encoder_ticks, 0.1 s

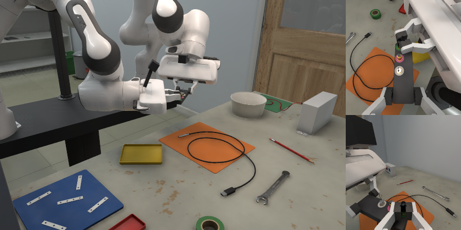R joints -103 -40 131 113 161 64 40, 654 85 195, 55 83 1, 83 -55 0, 7. L joints 16 6 4 132 70 22 84, 608 156 184, 36 -52 -77, -82 -57 0, 32. Camera 1263 -412 499, -71 56 -43, 62 79 2
881,1588,3535,3331,3875,2777,2505,7,2235,2112,2095,3552,2845,2302,2999,32

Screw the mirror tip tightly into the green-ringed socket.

882,1589,3535,3330,3875,2775,2505,18,2235,2112,2096,3551,2847,2304,2995,0
